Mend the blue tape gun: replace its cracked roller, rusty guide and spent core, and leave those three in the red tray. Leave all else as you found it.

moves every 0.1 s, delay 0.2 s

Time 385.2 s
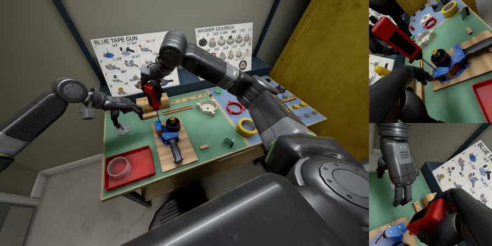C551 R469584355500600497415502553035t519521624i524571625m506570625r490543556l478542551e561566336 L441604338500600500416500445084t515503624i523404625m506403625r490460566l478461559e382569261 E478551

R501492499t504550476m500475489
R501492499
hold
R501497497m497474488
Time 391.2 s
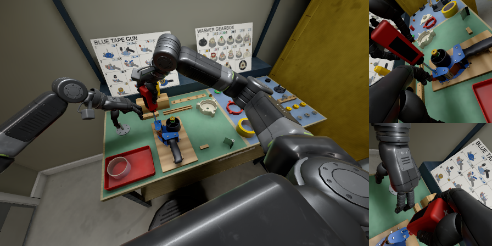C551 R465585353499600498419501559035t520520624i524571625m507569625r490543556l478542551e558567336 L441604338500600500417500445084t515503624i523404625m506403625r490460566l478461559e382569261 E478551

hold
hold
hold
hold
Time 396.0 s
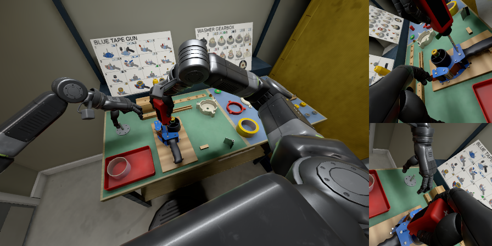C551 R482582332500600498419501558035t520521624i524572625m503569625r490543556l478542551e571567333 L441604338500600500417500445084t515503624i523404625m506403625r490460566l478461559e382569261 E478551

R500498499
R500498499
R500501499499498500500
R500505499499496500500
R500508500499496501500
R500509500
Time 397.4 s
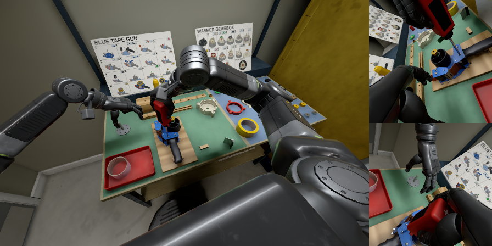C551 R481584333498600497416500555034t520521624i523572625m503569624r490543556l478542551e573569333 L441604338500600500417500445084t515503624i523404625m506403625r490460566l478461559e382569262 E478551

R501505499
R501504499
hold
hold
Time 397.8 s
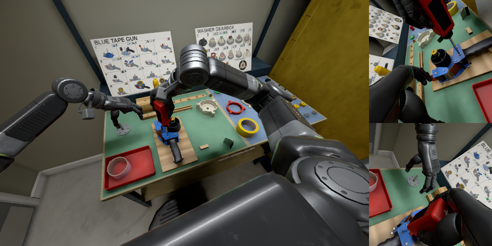C551 R481584333499600497416501555034t520521624i523572625m503569624r490543556l478542551e573569333 L441604338500600500417500445084t515503624i523404625m506403625r490460566l478461559e382569262 E478551

hold
hold
hold
hold
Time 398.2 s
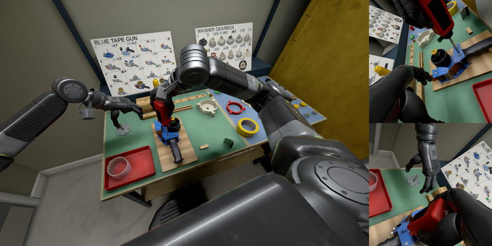C551 R481584333499600497416501555034t520521624i523572625m503569624r490543556l478542551e573569333 L441604338500600500416500445084t515503624i523404625m506403625r490460566l478461559e382569261 E478551

hold
hold
R501504499
hold
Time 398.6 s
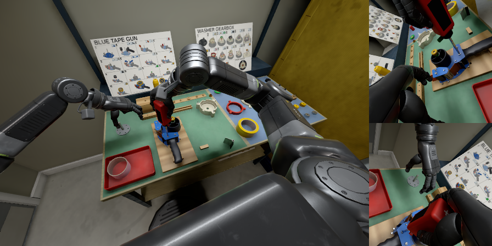C551 R481584333499600497416501555034t520521624i523572625m503569624r490543556l478542551e573569333 L441604338500600500417500445084t515503624i523404625m506403625r490460566l478461559e382569261 E478551

hold
hold
hold
hold
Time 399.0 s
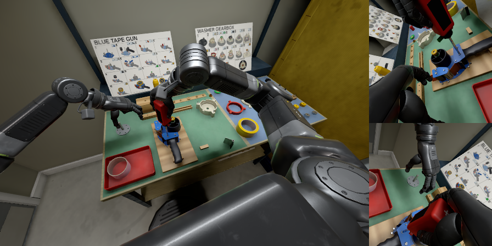C551 R481584333499600497416501555034t520521624i523572625m503569624r490543556l478542551e573569333 L441604338500600500417500445084t515503624i523404625m506403625r490460566l478461559e382569261 E478551

hold
hold
R501504498
hold
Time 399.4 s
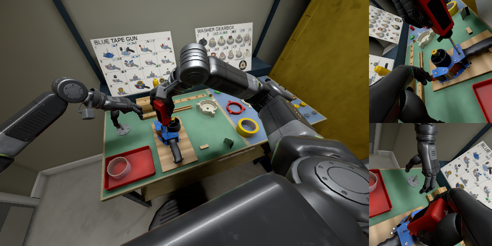C551 R481584333499600497416501555034t520521624i523572625m503569624r490543556l478542551e573569333 L441604338500600500417500445084t515503624i523404625m506403625r490460566l478461559e382569261 E478551

hold
hold
hold
hold
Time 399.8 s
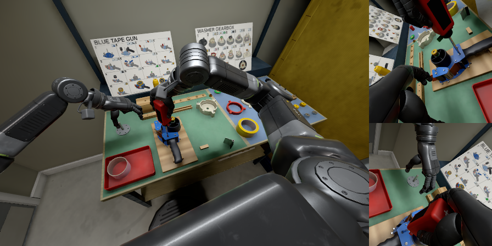C551 R481584333499600497416501555034t520521624i523572625m503569624r490543556l478542551e573569333 L441604338500600500417500445084t515503624i523404625m506403625r490460566l478461559e382569261 E478551

hold
hold
hold
R500504499
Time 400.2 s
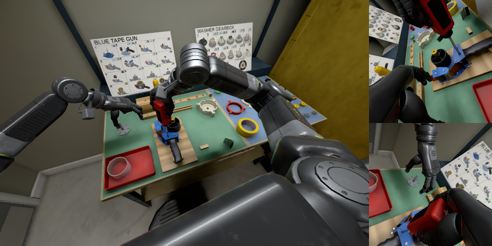C551 R481584333499600497416501555034t520521624i523572625m503569624r490543556l478542551e573569333 L441604338500600500417500445084t515503624i523404625m506403625r490460566l478461559e382569261 E478551

hold
hold
hold
hold
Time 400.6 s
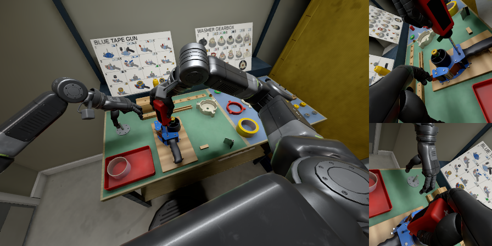C551 R481583333499600497416501555034t520521624i523572625m503569624r490543556l478542551e572569333 L441604338500600500417500445084t515503624i523404625m506403625r490460566l478461559e382569261 E478551

R501498499
R501492499
R501486499
R502483499
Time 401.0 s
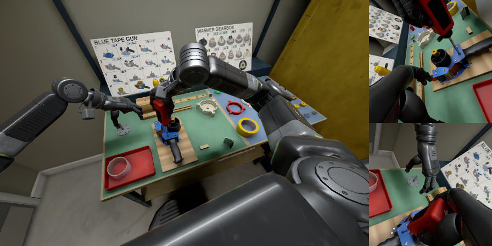C551 R481583333499600497416501555035t520521624i523572625m503569624r490543556l478542551e572569333 L441604338500600500417500445084t515503624i523404625m506403625r490460566l478461559e382569261 E478551

R509488501t500550476
R517495503
R522499505
R520501505
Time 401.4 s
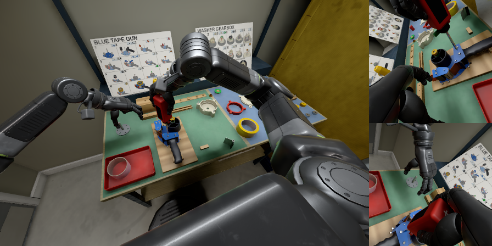C551 R483579333499600497416501555035t520521624i523572625m503569624r490543556l478542551e573566333 L441603338500600500416500445084t515503624i523404625m506403625r490460566l478461559e382569261 E478551

R512504503
R504507500
R500504499
hold
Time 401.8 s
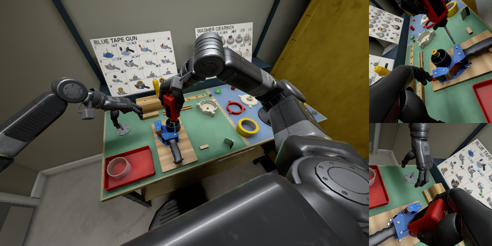C551 R490580335499600497416501555035t519521624i523572625m503569625r490543556l478542551e580567330 L441603338500600500417500445084t515503624i523404625m506403625r490460566l478461559e382569261 E478551

hold
hold
R499500499500499501500
R499501500499497501500
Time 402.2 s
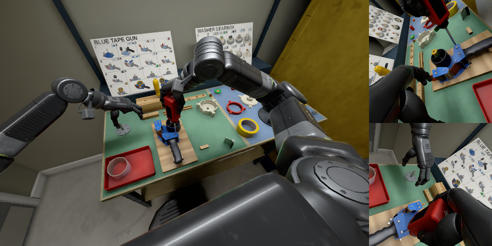C551 R490581335499600497416501555035t519521624i523572625m503569625r490543556l478542551e581568329 L441604338500600500417500445084t515503624i523404625m506403625r490460566l478461559e382569261 E478551

R499501500
R500499499500499501500
hold
hold
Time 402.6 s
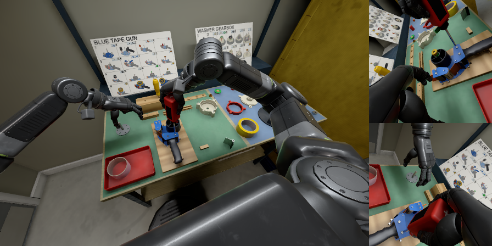C551 R490582335499600496415501552035t519521624i523572625m503569625r490543556l478542551e582568329 L441604338500600500416500445084t515503624i523404625m506403625r490460566l478461559e382569261 E478551

hold
R500500498500502500500
R500503497501503499500
R500507497
R500509498
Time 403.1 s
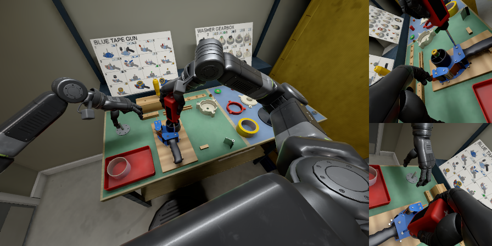C551 R490582335498600496415500552035t519521624i523572625m503569625r490543556l478542551e582569329 L441604338500600500417500445084t515503624i523404625m506403625r490460566l478461559e382569261 E478551

R500509499
R501510498
R501507499
R501505499t503550476
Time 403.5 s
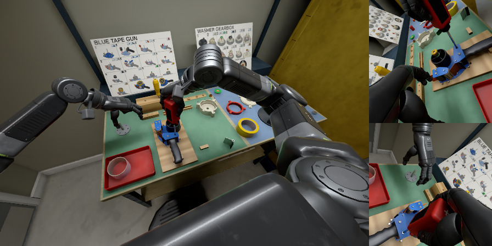C551 R490585335498600497416500555035t519521624i523572625m503569625r490543556l478542551e582570329 L441603338500600500417500445084t515503624i523404625m506403625r490460566l478461559e382569261 E478551

hold
R500505499
R500504499
hold
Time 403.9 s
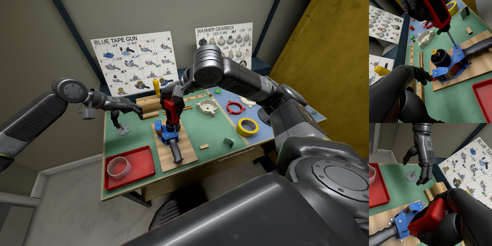C551 R490585335498600497416500555035t519521624i523572625m503569624r490543556l478542551e582570329 L441604338500600500417500445084t515503624i523404625m506403625r490460566l478461559e382569261 E478551

R501504499
hold
hold
hold
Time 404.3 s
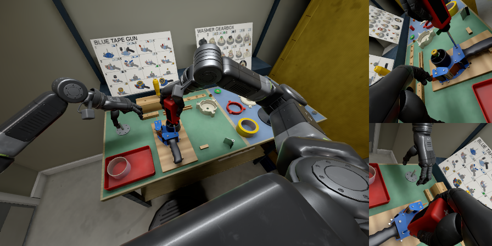C551 R490585335498600497416500555035t519521624i523572625m503569624r490543556l478542551e582570329 L441604338500600500417500445084t515503624i523404625m506403625r490460566l478461559e382569261 E478551

hold
R500504498
hold
hold
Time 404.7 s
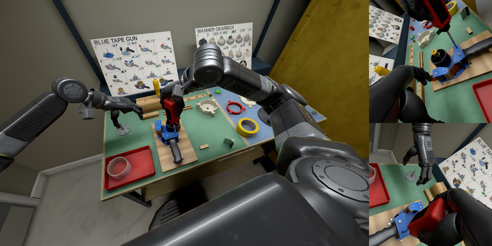C551 R490584335498600497416500555035t519521624i523572625m503569624r490543556l478542551e582569329 L441603338500600500416500445084t515503624i523404625m506403625r490460566l478461559e382569261 E478551

R501504499
hold
hold
hold
